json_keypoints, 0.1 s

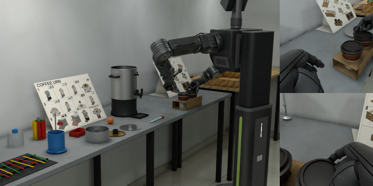R 464 -63 96, -7 54 -84, 99 15 1, 55, tips 15 -7 104, 13 84 105, 5 37 53, -8 36 47, -18 35 43. L 330 206 154, -13 -53 -84, -97 24 0, 61, tips 13 11 103, 13 -90 104, 5 -36 62, -9 -34 56, -18 -32 50. Base. Camera -1493 1820 641, 79 -58 -20, -59 -81 0
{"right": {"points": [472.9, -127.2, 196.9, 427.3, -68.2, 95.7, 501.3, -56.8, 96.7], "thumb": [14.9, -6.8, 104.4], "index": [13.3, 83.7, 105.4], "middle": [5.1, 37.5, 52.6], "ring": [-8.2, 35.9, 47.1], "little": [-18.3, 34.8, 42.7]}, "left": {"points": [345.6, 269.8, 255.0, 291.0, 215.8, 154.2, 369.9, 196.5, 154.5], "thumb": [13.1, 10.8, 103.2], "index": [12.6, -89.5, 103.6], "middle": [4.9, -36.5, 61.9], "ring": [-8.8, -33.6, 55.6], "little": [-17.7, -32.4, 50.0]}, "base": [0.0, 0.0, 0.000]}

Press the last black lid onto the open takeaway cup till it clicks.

{"right": {"points": [472.9, -126.7, 184.8, 433.2, -66.6, 84.3, 492.3, -57.6, 84.1], "thumb": [11.8, 6.0, 106.5], "index": [12.7, 71.5, 107.4], "middle": [5.5, 37.7, 52.9], "ring": [-8.2, 36.1, 46.9], "little": [-17.9, 34.4, 43.0]}, "left": {"points": [346.7, 269.5, 254.8, 292.1, 215.6, 154.1, 370.7, 196.4, 154.2], "thumb": [13.2, 10.9, 103.5], "index": [12.9, -89.5, 103.8], "middle": [4.9, -36.5, 62.0], "ring": [-8.5, -33.4, 55.6], "little": [-17.3, -32.4, 50.0]}, "base": [0.0, 0.1, 0.000]}
